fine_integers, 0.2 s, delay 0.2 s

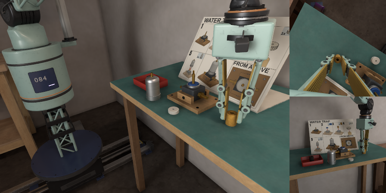R 977 417 42, 0 0 -100, -91 -40 0, 29. Camera 1244 -16 330, -78 45 -43, 53 84 -9
97742,41701,4173,26302,-17143,-37,2921

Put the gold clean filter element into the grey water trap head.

97637,41729,5919,26299,-17141,-43,0
